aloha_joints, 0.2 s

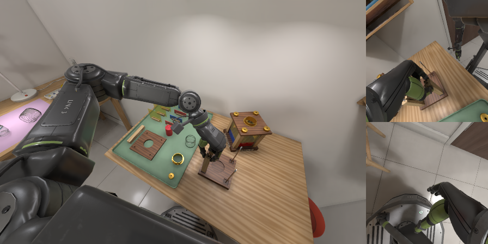R joints -35 13 -3 41 -92 9 -136, -63 -312 445, 37 52 -77, -37 -67 -64, 96, tips 15 -12 123, 21 106 124, 4 106 125, -13 107 122, -28 104 102. L joints 95 35 -102 114 119 -49 -33, 319 1 1003, -16 -1 -99, 21 98 -5, 6, tips 15 -30 124, 16 -58 125, 7 -45 62, -10 -42 56, -22 -41 51. Torso joints 457. Base. Head 19 48. Camera 94 25 1425, 63 22 -74, 32 -95 0
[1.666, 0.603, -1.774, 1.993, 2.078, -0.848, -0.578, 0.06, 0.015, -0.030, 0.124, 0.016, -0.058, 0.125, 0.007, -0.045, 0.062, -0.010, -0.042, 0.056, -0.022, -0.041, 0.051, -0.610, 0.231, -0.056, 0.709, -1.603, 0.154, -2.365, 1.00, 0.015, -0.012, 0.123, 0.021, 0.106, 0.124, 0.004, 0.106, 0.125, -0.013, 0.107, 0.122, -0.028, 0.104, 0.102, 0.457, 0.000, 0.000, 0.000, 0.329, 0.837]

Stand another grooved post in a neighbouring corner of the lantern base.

[1.678, 0.614, -1.787, 2.012, 2.063, -0.820, -0.542, 0.00, 0.019, -0.063, 0.109, 0.023, -0.026, 0.108, 0.007, -0.045, 0.062, -0.011, -0.043, 0.056, -0.021, -0.041, 0.052, -0.609, 0.231, -0.056, 0.709, -1.603, 0.154, -2.365, 1.00, 0.015, -0.012, 0.123, 0.021, 0.106, 0.124, 0.004, 0.106, 0.125, -0.013, 0.107, 0.122, -0.028, 0.104, 0.102, 0.458, 0.000, 0.000, 0.000, 0.328, 0.837]
